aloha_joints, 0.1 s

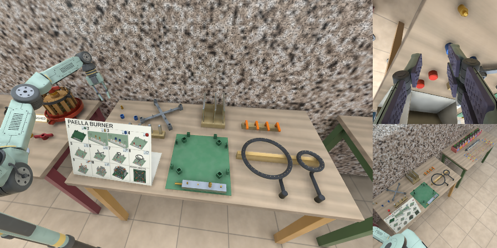R joints -23 112 114 43 39 99 -49, 852 -27 145, -22 -27 -94, 54 -83 12, 34. Torso joints 612. Base. Camera 53 -704 785, 68 12 -72, 14 -99 -3
[-0.409, 1.951, 1.987, 0.751, 0.684, 1.721, -0.852, 0.28, 0.612, 0.000, 0.000, 0.000]

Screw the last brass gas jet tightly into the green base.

[-0.326, 1.942, 2.061, 0.772, 0.773, 1.604, -0.988, 0.28, 0.612, 0.000, 0.000, 0.000]
